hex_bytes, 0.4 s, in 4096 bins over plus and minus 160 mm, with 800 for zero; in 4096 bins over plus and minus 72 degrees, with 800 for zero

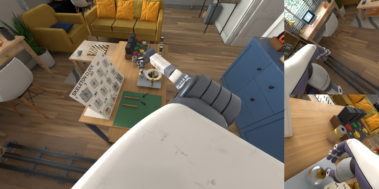R -5 634 709, 0 100 0, -40 0 92, 18, tips 14 32 124, 24 65 125, 6 65 125, -10 40 66, -21 39 60. L -477 245 113, 0 100 0, 78 0 -62, 96, tips 15 12 123, 21 -106 124, 4 -106 125, -13 -107 122, -28 -104 102. Base. Head -52 55. Camera 738, 0 82 57, 100 0 0

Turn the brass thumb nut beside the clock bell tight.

84571380A800800800C768027E080C800800800800800800800800800800800800800800800800800800000800800800800800800800800800800800800800800800800800800800800
